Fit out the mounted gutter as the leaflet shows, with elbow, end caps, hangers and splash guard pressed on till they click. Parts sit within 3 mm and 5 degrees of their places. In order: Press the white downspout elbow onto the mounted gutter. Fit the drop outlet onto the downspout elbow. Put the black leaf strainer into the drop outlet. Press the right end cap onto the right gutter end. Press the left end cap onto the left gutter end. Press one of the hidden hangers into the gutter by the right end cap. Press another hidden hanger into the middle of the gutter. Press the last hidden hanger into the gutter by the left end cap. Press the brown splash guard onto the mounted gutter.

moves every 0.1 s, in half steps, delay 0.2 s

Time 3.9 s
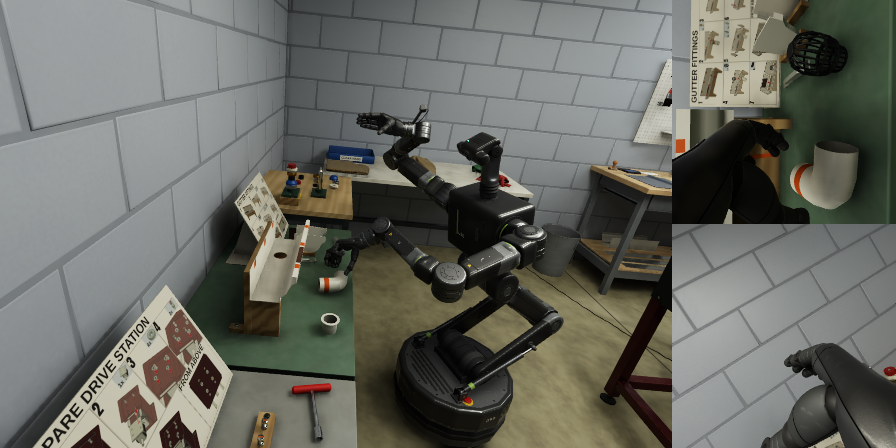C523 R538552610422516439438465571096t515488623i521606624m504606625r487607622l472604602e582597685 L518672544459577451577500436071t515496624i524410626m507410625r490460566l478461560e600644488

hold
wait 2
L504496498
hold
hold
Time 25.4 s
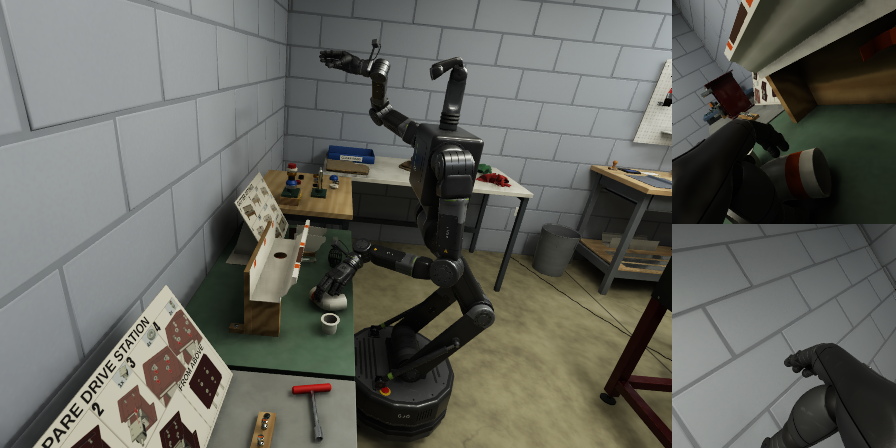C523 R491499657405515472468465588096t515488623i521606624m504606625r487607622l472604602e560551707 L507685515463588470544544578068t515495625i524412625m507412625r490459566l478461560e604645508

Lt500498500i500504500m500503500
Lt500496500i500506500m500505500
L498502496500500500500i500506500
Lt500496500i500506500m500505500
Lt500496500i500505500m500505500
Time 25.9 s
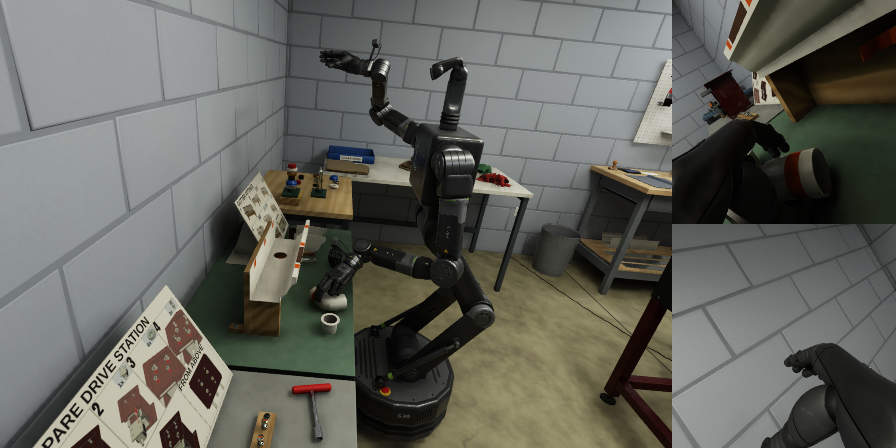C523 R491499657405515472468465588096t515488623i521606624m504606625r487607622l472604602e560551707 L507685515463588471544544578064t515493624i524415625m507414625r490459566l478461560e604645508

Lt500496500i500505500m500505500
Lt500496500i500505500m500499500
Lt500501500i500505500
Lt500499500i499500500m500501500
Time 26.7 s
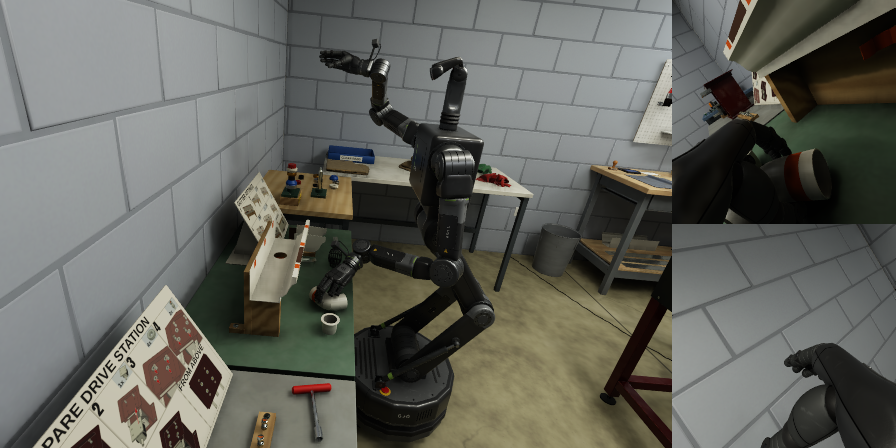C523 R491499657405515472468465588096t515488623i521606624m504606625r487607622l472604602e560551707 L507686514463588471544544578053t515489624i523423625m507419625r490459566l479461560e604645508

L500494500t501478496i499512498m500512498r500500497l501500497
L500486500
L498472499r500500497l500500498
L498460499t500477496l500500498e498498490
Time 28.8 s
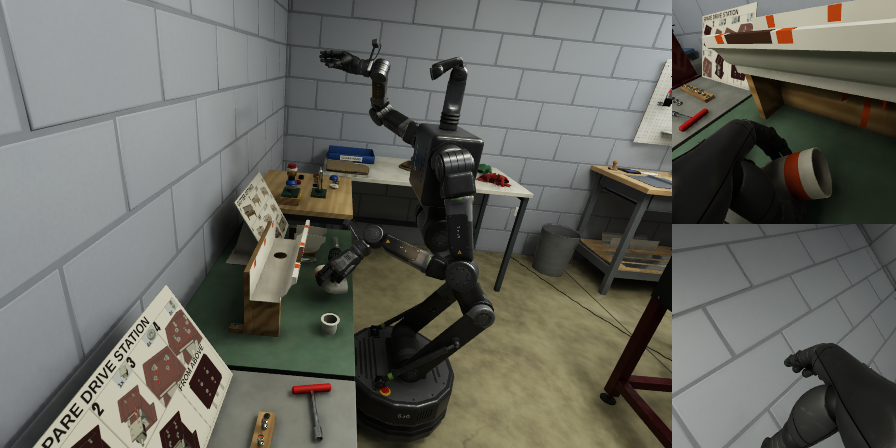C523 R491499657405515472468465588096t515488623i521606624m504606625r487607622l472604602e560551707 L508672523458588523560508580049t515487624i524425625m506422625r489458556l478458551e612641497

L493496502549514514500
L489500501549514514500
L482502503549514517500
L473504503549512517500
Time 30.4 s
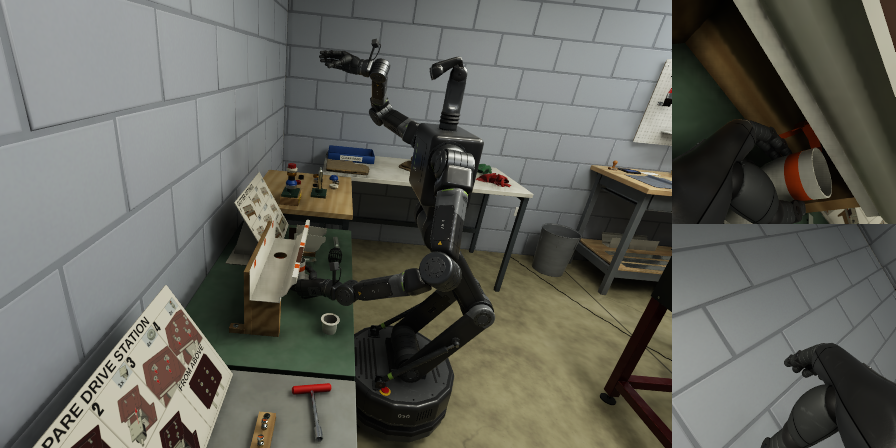C523 R491499657405515472468465588096t515488623i521606624m504606625r487607622l472604602e560551707 L483672531458501591586470540049t514487624i524425625m506421625r489458556l478458551e586627473

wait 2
L502500501
hold
Lt502477496
L500498500
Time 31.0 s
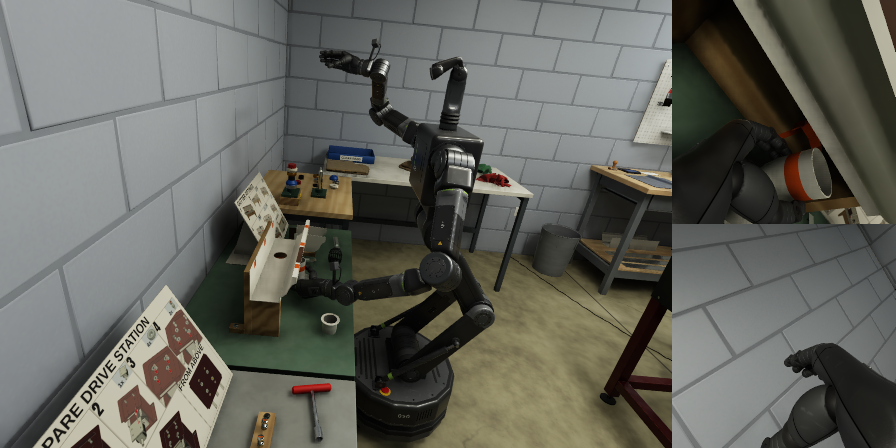C523 R491499657405515472468465588096t515488623i521606624m504606625r487607622l472604602e560551707 L483672531458501591586470541049t514487624i524425625m506421625r489458556l478458551e586627473

hold
L499498502
L494498500
L484498500501500498500
L470498500
L460496503500500497500
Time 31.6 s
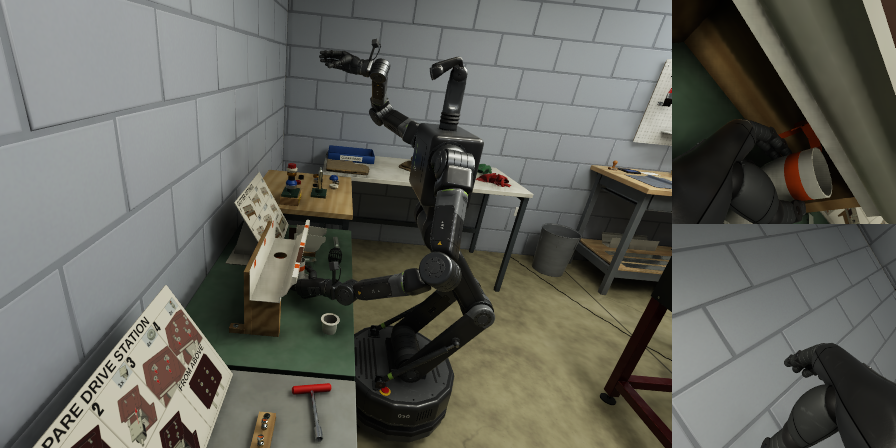C523 R491499657405515472468465588096t515488623i521606624m504606625r487607622l472604602e560551707 L482672531458501591586470541049t515487624i524425625m506422625r489458556l478458551e586627473

L458496503
L460496503500500497500
L467498501
L473498500
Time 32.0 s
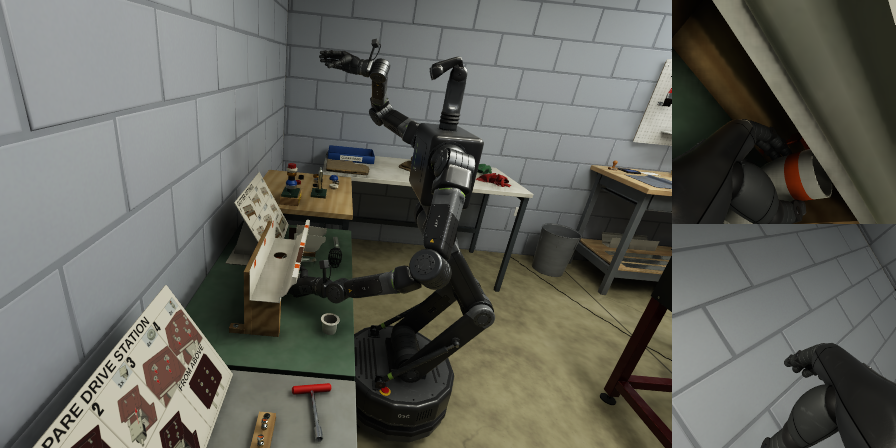C523 R491500657405516472468465588096t515488623i521606624m504606625r487607622l472604602e560551707 L474672532458502591586468540049t515487624i524425625m506422625r489458556l478458551e579627474

L479498500
L483498501
L484498500
L486498498
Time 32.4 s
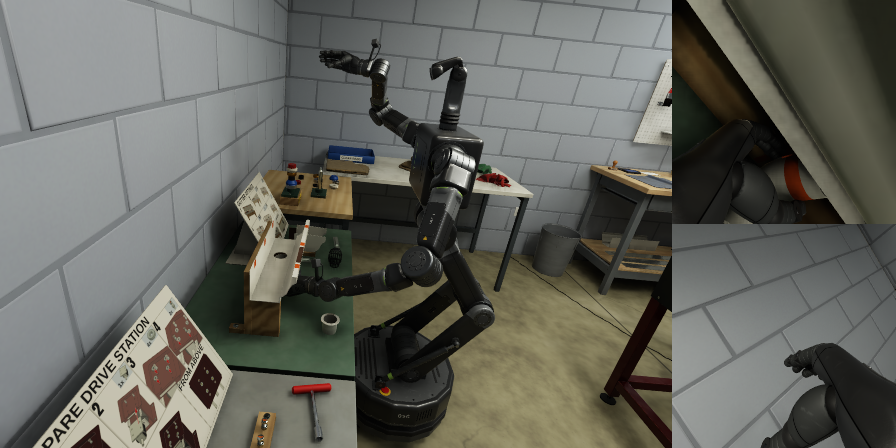C523 R491500657405515472468465588096t515488623i521606624m504606625r487607622l472604602e560551707 L469672532458502591586468540049t515487624i524425625m506422625r489458556l478458551e573626476

L486498498
L484498497500498500500
L481498497t504475496i499507499m500508498
L477498496
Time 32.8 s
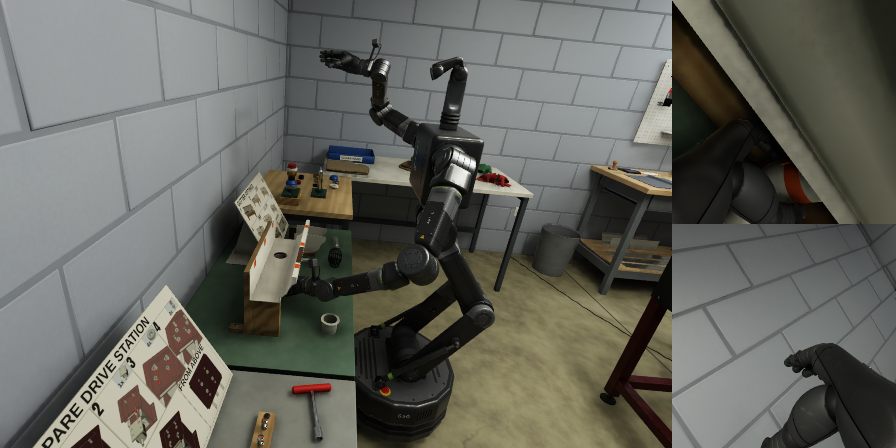C523 R491499657405515472468465588096t515488623i521606624m504606625r487607622l472604602e560551707 L467672532458502591586468540049t514490624i524428625m506424625r489458556l478458551e570625476

L477498496i499504500m500505499
L477498496m500503499
L479498497t504471496i499504499m500505498
Lm500504499
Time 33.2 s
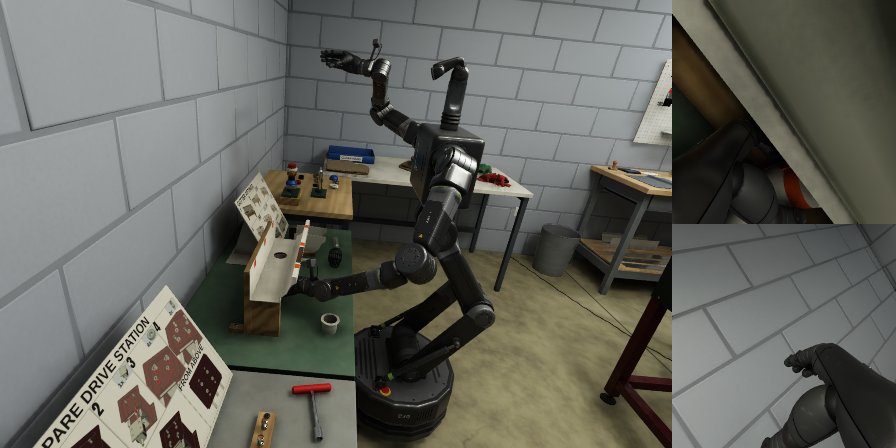C523 R492499657405515472468465588096t515488623i521606624m504606625r487607622l472604602e560551707 L465672531458502591586468540049t513494624i523431624m506428624r489458556l478458551e568625477

L486498498i500503499
L490498499
L500498500
L510496501501498498500
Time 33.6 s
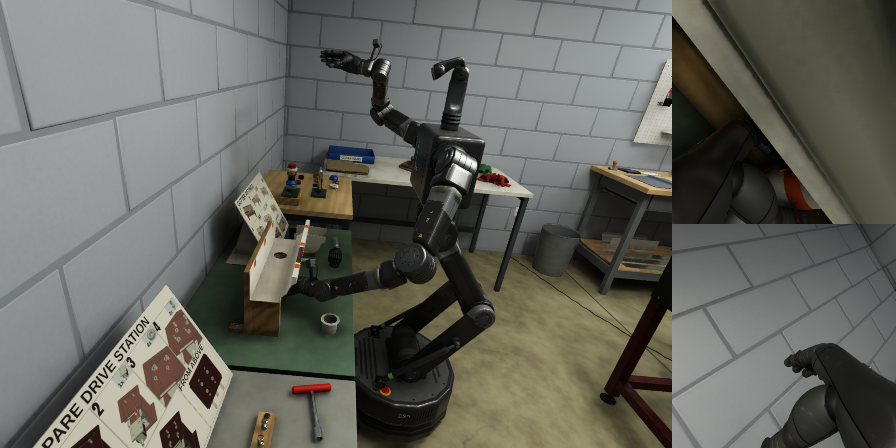C523 R491499657405515472468465588096t515488623i521606624m504606625r487607622l472604602e560551707 L465672531458502591586468540049t513495624i523432624m506429624r489458556l478458551e568625477

L513496503503498500500t503471497i499505499m500505498
L511498502t502475497i499508498m500509497e520512502
L509498502t502478498i499511498m499512497
hold
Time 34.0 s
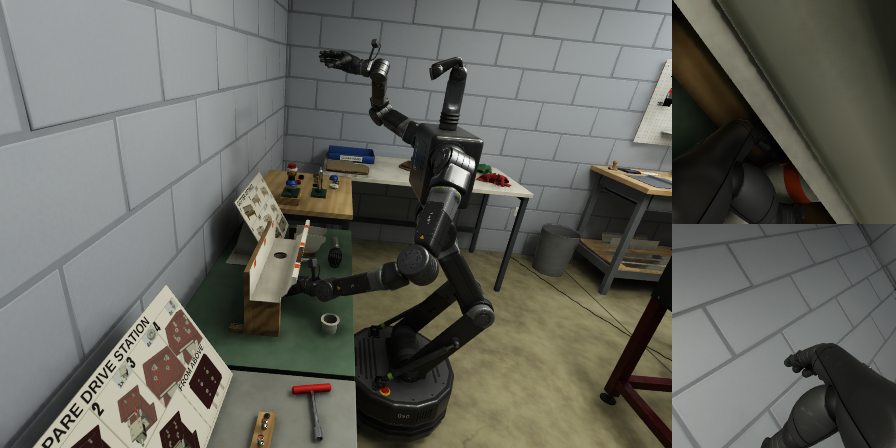C523 R490500657405515472468465588096t515488623i521606624m504606625r487607622l472604602e560551707 L467672532458501591586467540048t514488624i524427625m506423625r489458556l478458551e570625476

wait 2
Lt501490499i499506499m500507498
Lt500501500i500501500m500501500
Li500499500m500499500
Lt500502500i500499500m500499500
Lt500502500i500499500m500499500
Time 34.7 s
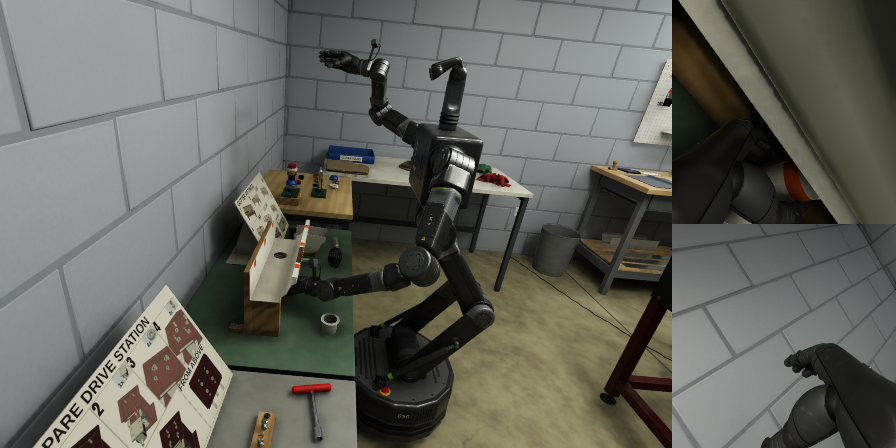C523 R490500657405516472468465588096t515488623i521606624m504606625r487607622l472604602e560551707 L467672532458501591585467540050t514488624i524425626m506421625r489458556l478458551e572627477

Lt500503500i500498500m500498500
L503500500t501506500i500490500m500494500r500500503l501502502
Lt501503500i499489499m500493499r500501504l500501503
Li499493500m500495500r500502507l501502506
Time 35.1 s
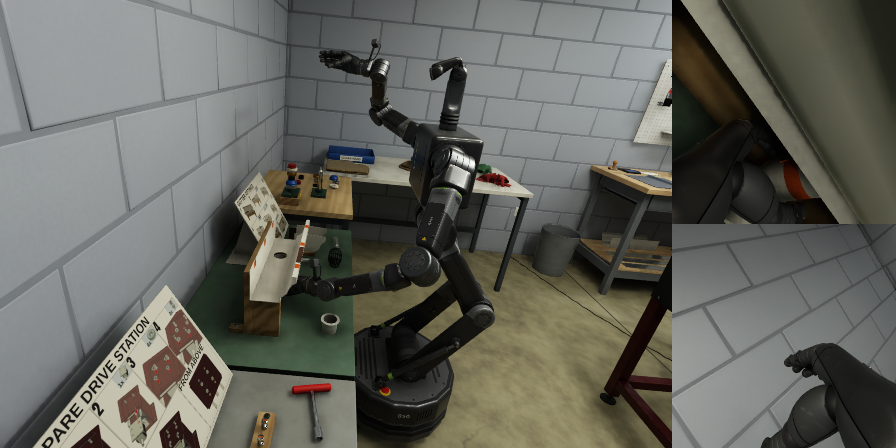C523 R491500657405516472468465588096t515488623i521606624m504606625r487607622l472604602e560551707 L467672532457501591585467540055t514490624i524422626m506418626r489458556l478458551e572627477

Li500499500m500499500l500500504
L501498496m500501500r500500503l500500502
L504496490r500500502l500500502
L509494481r500500502
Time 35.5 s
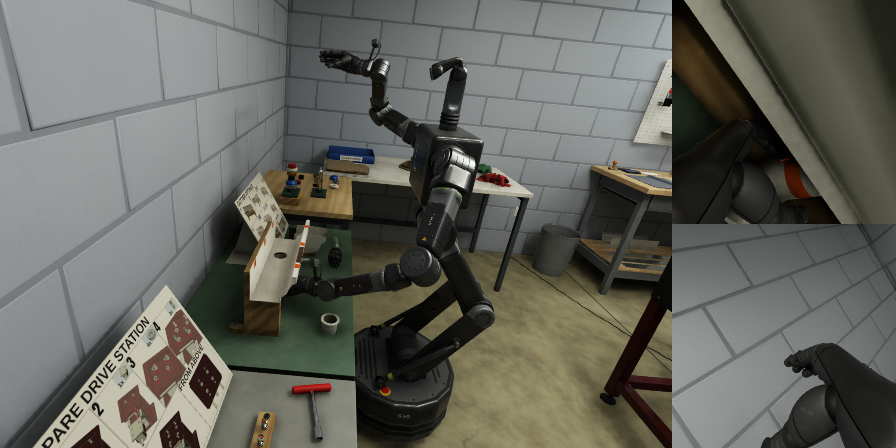C523 R491500657405515472468465588096t515488623i521606624m504606625r487607622l472604602e560551707 L468672532457501591585467540066t515493624i523413626m506412625r490459563l478460556e573627477

L512492471
L517490454r500500502l501500501
L523486440
L527484430
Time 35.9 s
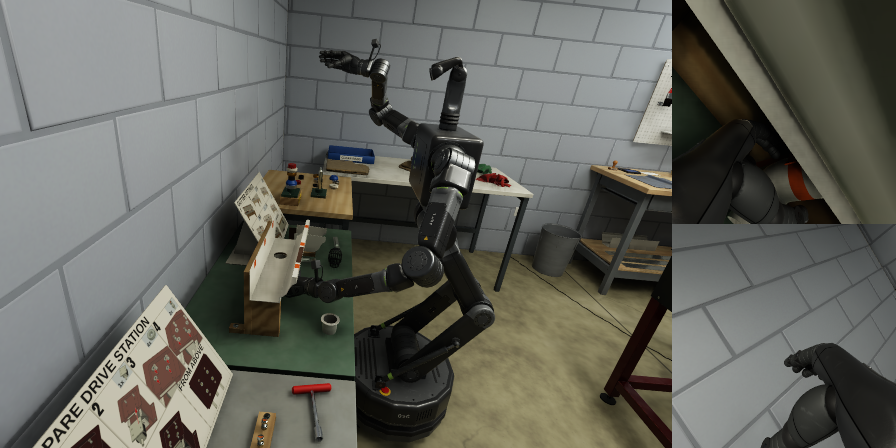C523 R491500657405515472468465588096t515488623i521606624m504606625r487607622l472604602e560551707 L469671529457501590585467540065t515493624i524413626m506413625r490459565l478460558e574625474

L531482429497500500500l500501501
L539488438489502501500t500503500i500496500m500496500
L549494453473502503500
L559502472460504503500m500497500
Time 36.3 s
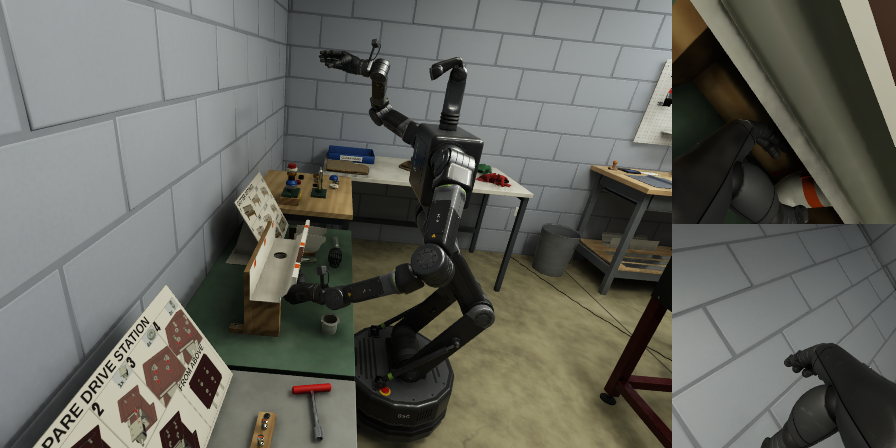C523 R491499657405515472468465588096t515488623i521606624m504606625r487607622l472604602e560551707 L475668515457501590585467541065t515493624i524413626m506413625r490459566l479460559e578618466

L566504486451506505500
L569502494446508503500l501500500
L571500498443510501500
L565494499443512501500
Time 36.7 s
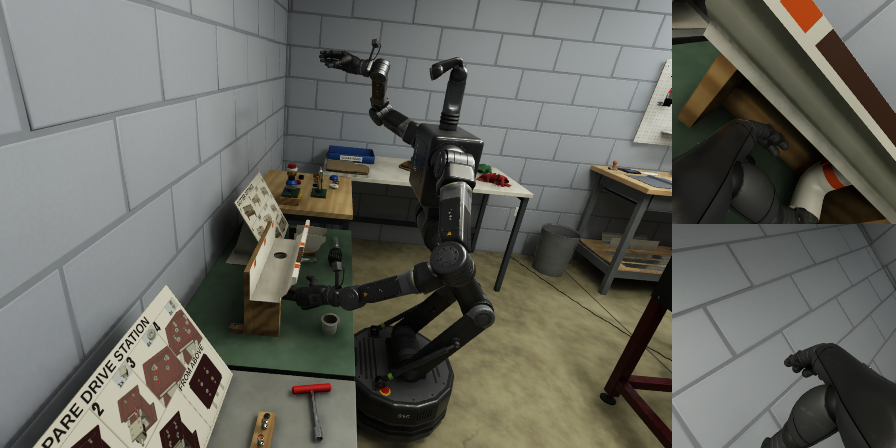C523 R491499657405515472468465588096t515488623i521606624m504606625r487607622l472604602e560551707 L486669508459524588587480545071t515496624i524409626m506410625r490459566l478461560e589613459

L561490498446516501500
L555486498448520499500
L549482498448522499500
L544482496449526498500
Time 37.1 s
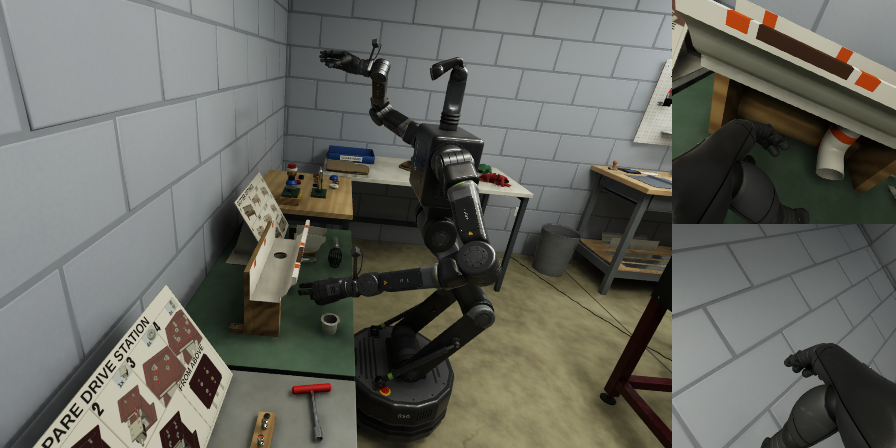C523 R491499657405515472468465588096t515488623i521606624m504606625r487607622l472604602e560551707 L501670507466557575591498542072t515496624i524409626m506410625r490459566l479461560e604609456

L539484495450530499500
L531486492453532502500e474428469
L526488491456534501500e466428472
L521490489456536501500
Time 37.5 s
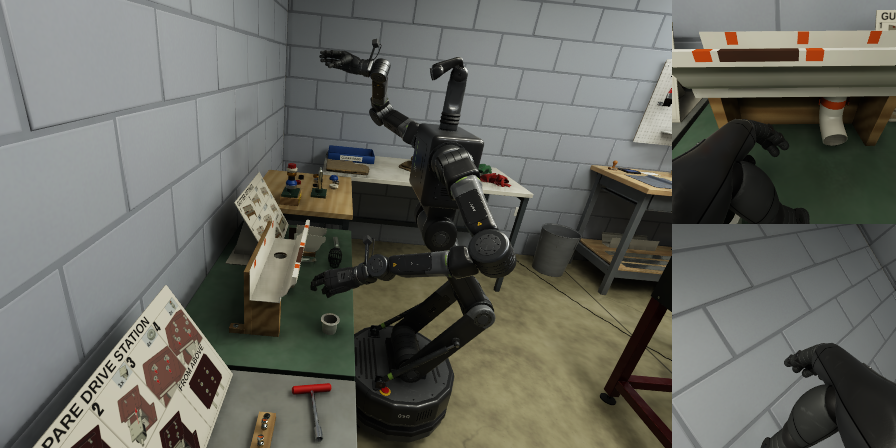C523 R491499657405515472468465588096t515488623i521606624m504606625r487607622l472604602e560551707 L511667505479582553597510523072t515496624i524409626m506410625r490459566l479461560e606597450

L519496487456536501500
L515498486456538504500
L513502485458538506500
L510506482459538507500
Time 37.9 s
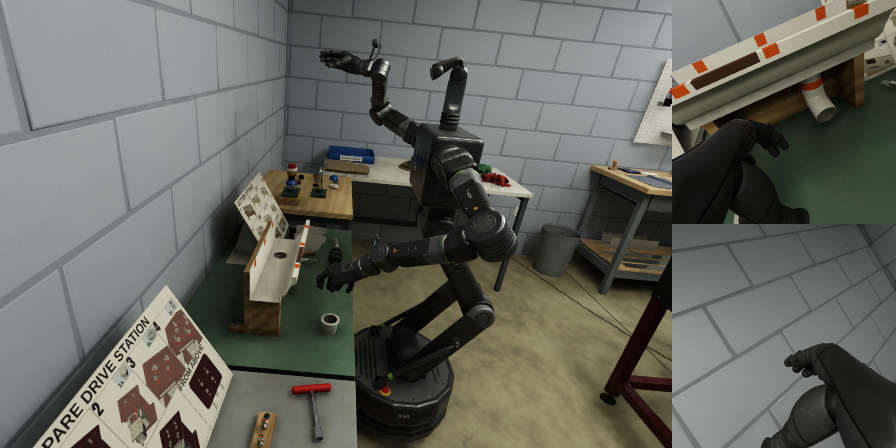C523 R491499657405515472468465588096t515488623i521606624m504606625r487607622l472604602e560551707 L516666502488595528599514494072t515496624i524409626m506410625r490459566l479461560e599584445

L509508481460538510500
L509512481460540510500
L509516481461540511500
L506518478461538514500
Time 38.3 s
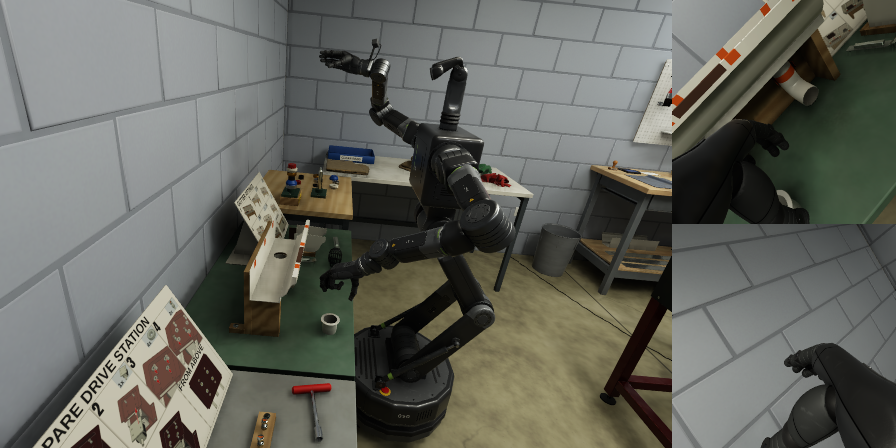C523 R491499657405515472468465588096t515488623i521606624m504606625r487607622l472604602e560551707 L519668497487599501592513463072t515496624i524409626m506410625r490459566l479461560e595578444

L506520476460538515500
L506520478465532512500
L505514486475524510500
L502508491485514505500
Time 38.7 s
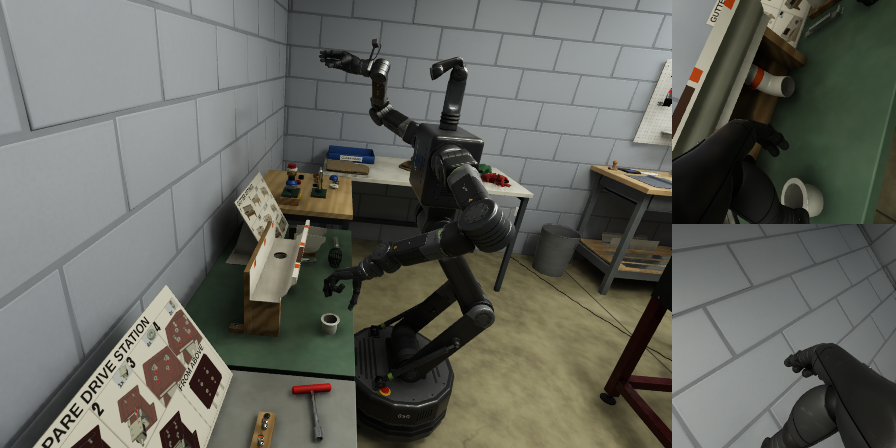C523 R491499657405515472468465588096t515488623i521606624m504606625r487607622l472604602e560551707 L520671492475594478577506436072t515496624i524409626m506410625r490459566l479461560e595578444

L500502497493506502500
L500500500
hold
hold
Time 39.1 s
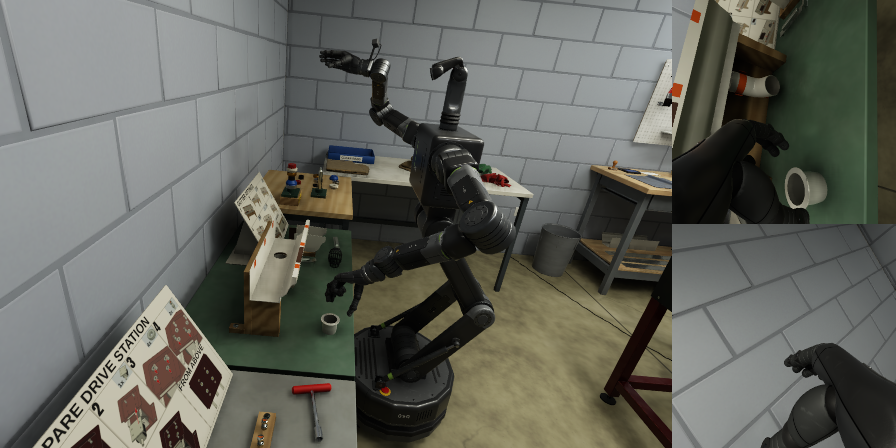C523 R491499657405515472468465588096t515488623i521606624m504606625r487607622l472604602e560551707 L520673489468590470569500427072t515496624i524409626m506410625r490459566l479461560e595579444

L491510495
L484524488
L479534481
L477540480503498500500
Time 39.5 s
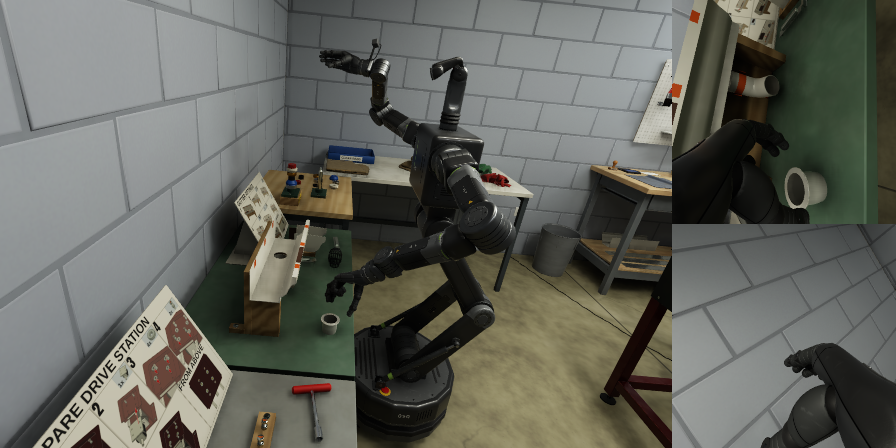C523 R491499657405515472468465588096t515488623i521606624m504606625r487607622l472604602e560551707 L520674489468590470569500427072t515496624i524409626m506410625r490459566l479461560e596580445

L477536480
L481530486500500500500
L488518489
L493510496
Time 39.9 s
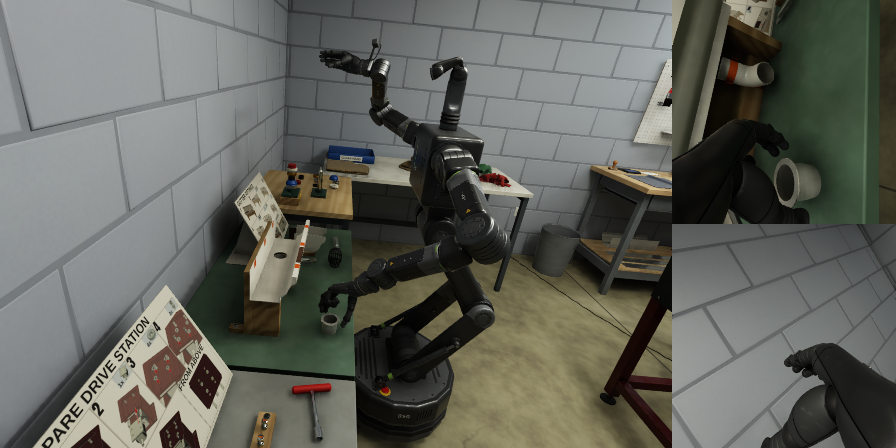C523 R491499657405515472468465588096t515488623i521606624m504606625r487607622l472604602e560551707 L515682485468590471569501428072t515496624i524409626m506410625r490459566l479461560e596588446

L497504497
hold
hold
Lt500497500i500502500m500503500
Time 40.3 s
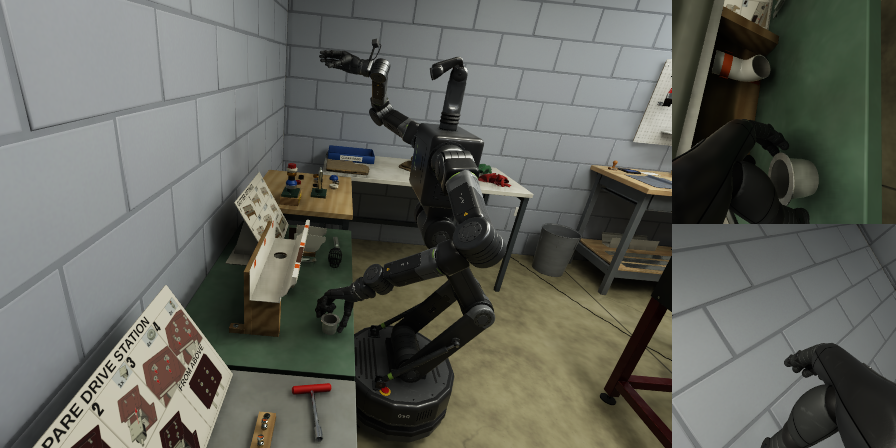C523 R491499657405515472468465588096t515488623i521606624m504606625r487607622l472604602e560551707 L514685483468590470569501428072t515496624i524409626m506410625r490459566l479461560e595591447

Lt500495500i500504500m500505500
Lm500505500
Lt500496500i500504500m500505500
Lt500496500i500504500m500505500
Lt500496500i500504500m500505500
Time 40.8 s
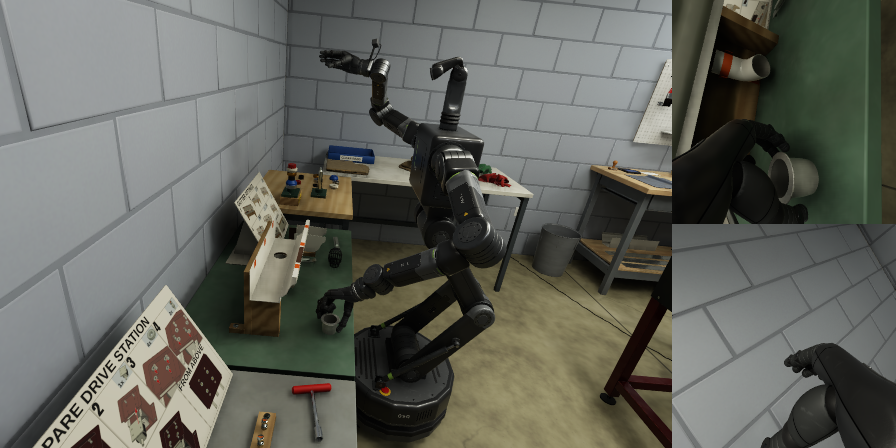C523 R491499657405515472468465588096t515488623i521606624m504606625r487607622l472604602e560551707 L514685483468590470569501428063t515492624i524413626m506414625r490459566l479461560e595591447

Lt500496500i500504500m500505500
Lt500496500i500505500m500505500
Lt500496500i500505500m500505500
Lt500496500i500505500m500505500
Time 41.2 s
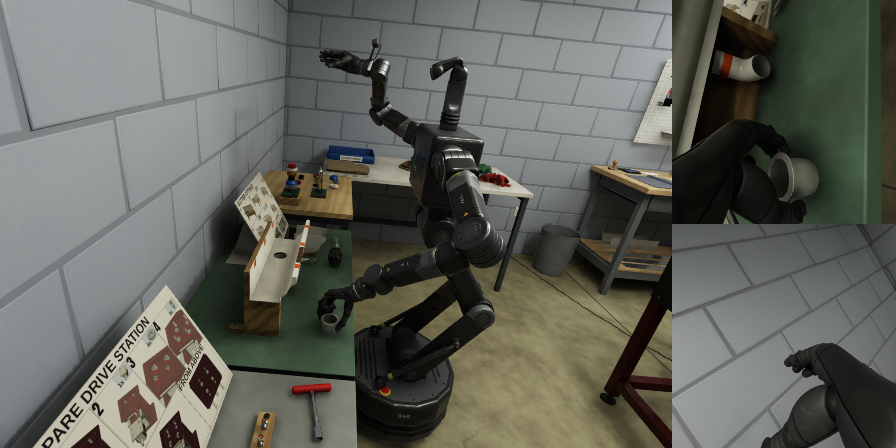C523 R491499657405515472468465588096t515488623i521606624m504606625r487607622l472604602e560551707 L514685483468590470569501428053t515488624i524418626m506420625r490459566l479461560e595591447

Lt500496500i500505500m500505500
Lt500496500i500506500m500505500
Lt500501500i500506500m501500500
Li500506500m500499500
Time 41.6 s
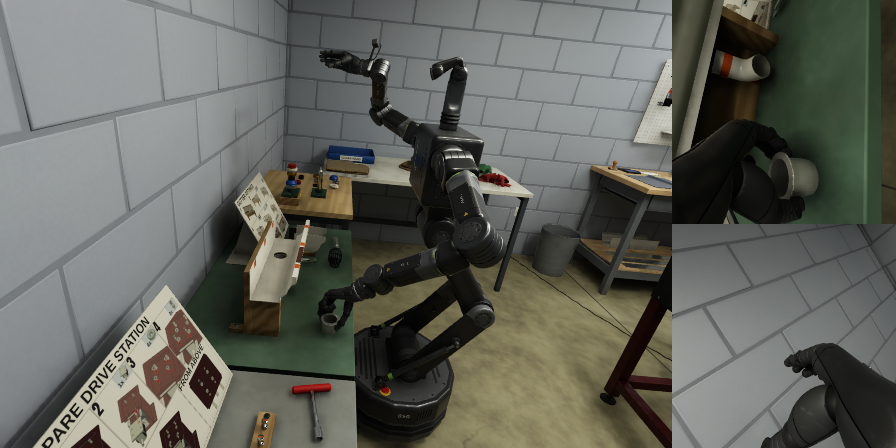C523 R491499657405515472468465588096t515488623i521606624m504606625r487607622l472604602e560551707 L514685483468590470569501428044t515484624i524424626m506426625r490459566l479461560e595591447

Lt500496499i499501499m500502499
Lt501490499i499502499m500505499r500500498l500500499
Lt501485498i499503499m500507498r500500497l501500497
Lt501487498i500505499
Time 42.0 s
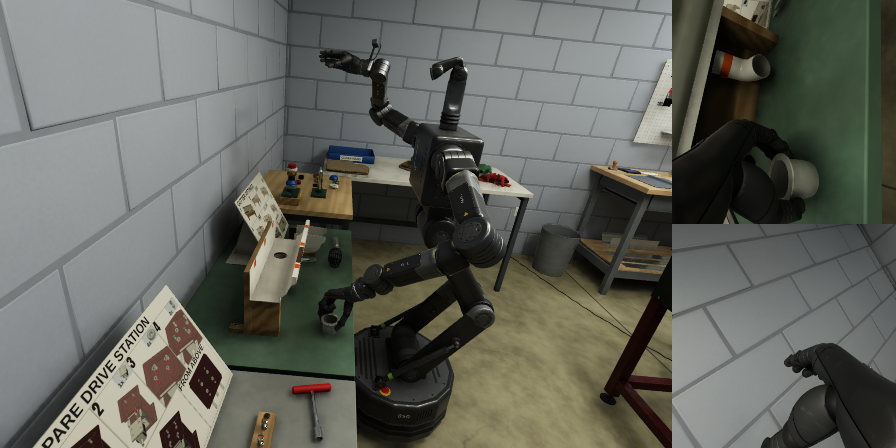C523 R491499657405515472468465588096t515488623i521606624m504606625r487607622l472604602e560551707 L514685483468590470569501428043t515485624i524428626m506426625r490459566l479461560e595591447

Li500506499r500500497l501499497
L499494502r500500497l501500497
L499486502m499507498
L500470500i499506499r500500497l500500498
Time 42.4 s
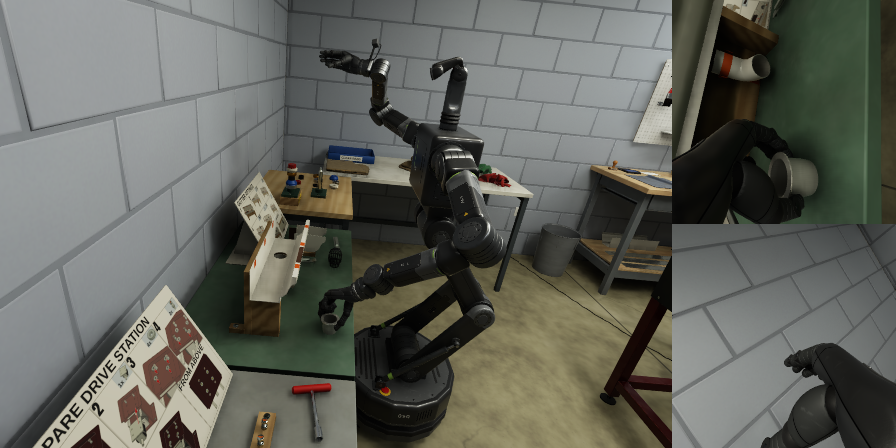C523 R491499657405515472468465588096t515488623i521606624m504606625r487607622l472604602e560551707 L514685483468590470569501428040t515482624i524427625m507427625r490460563l479461556e595591447

L500458500
L502460501r500499497l500499498
L500470503
L499484502
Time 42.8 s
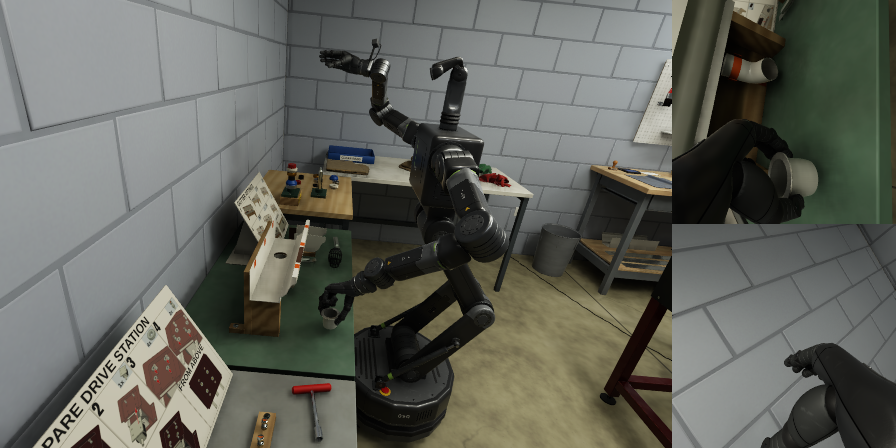C523 R491499657405515472468465588096t515488623i521606624m504606625r487607622l472604602e560551707 L514679483468590470569501428040t515482624i524427625m506427625r490460560l479460554e594586446

Lr500499498l500499499
L500498500
hold
hold
Lt500489498r500499499l500499499
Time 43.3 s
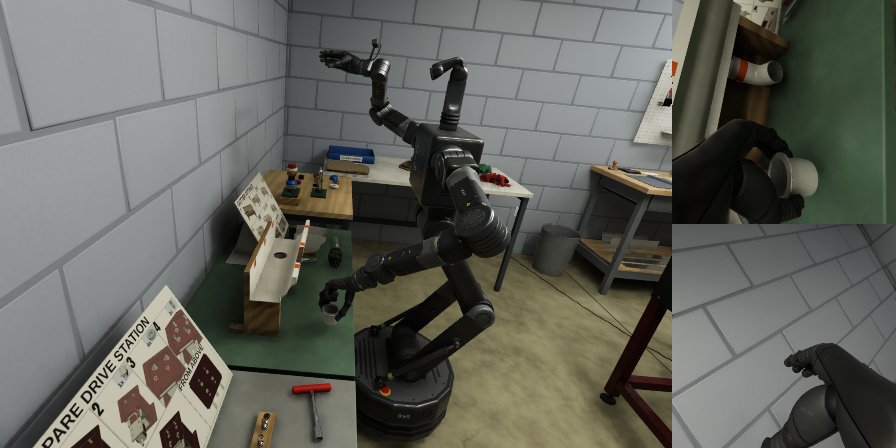C523 R491499657405515472468465588096t515488623i521606624m504606625r487607622l472604602e560551707 L514676483468590470569501428040t515482624i524427625m506427625r490458557l478459552e594582445

L499498502
L498488509
L495474517497500500500
L494452534496502499500
L493434547496504499500
L491418556494504498500
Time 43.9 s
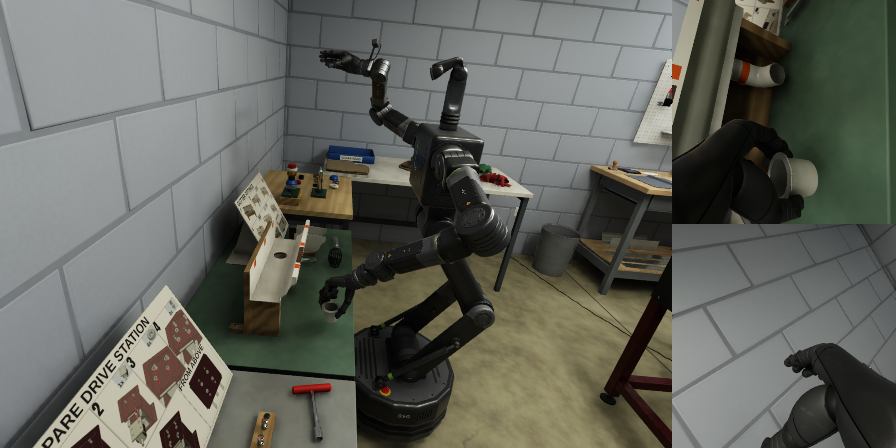C523 R491499657405515472468465588096t515488623i521606624m504606625r487607622l472604602e560551707 L513673485468590470569500428040t515482624i524427625m506427625r490458556l478458551e593581445

L488412559494506498500
L485408559494508498500
L485408556496508499500
L482408554496510499500
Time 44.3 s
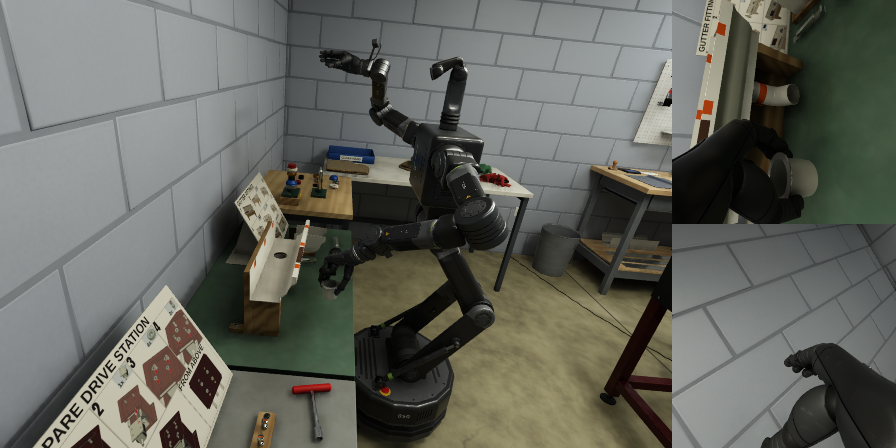C523 R491499657405515472468465588096t515488623i521606624m504606625r487607622l472604602e560551707 L511658495468589467567497426040t515482624i524427625m506427625r490458556l478458551e591577444

L479408551496512499500
L472408550498516499500
L466412547500518500500
L455418548500522500500
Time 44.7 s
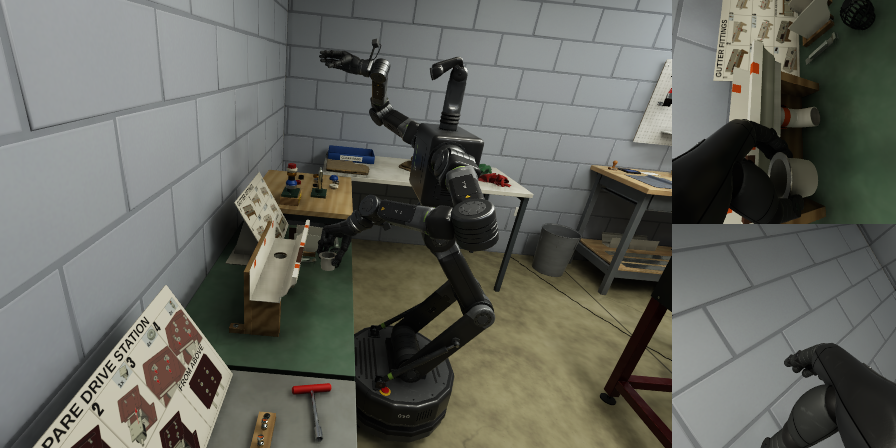C523 R491499657405515472468465588096t515488623i521606624m504606625r487607622l472604602e560551707 L508639506467588466561493421040t515482624i524427625m506427625r490458556l478458551e587579445

L445426547503524500500
L434442548504526501500
L425460549506526502500
L418488548509524502500
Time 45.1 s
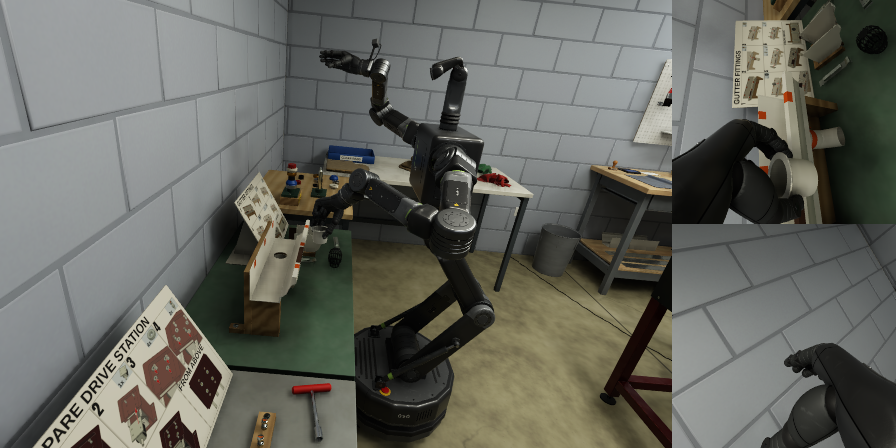C523 R491499657405515472468465588096t515488623i521606624m504606625r487607622l472604602e560551707 L499622516462588472548494413040t515482624i524427625m506427625r490458556l478458551e576588449

L414510544509522502500
L415530542510520504500t499489499m500507498
L422538538509516505500
L441536528507510504500
